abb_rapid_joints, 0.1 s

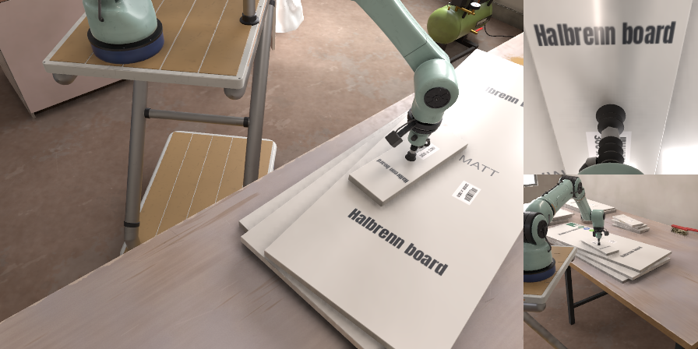R joints -81 72 5 62 -6 46 120, 405 630 73, 0 0 -100, -54 -84 0, 0. Camera 1169 386 786, -68 -9 -73, -13 99 0
MoveAbsJ [-81.3,72.4,4.9,61.6,-6.5,46.2,119.8], vmax, fine, tool0;
g_MoveTo 0.0;

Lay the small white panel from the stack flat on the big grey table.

MoveAbsJ [-80.9,69.3,4.5,64.6,-5.9,46.1,119.1], vmax, fine, tool0;
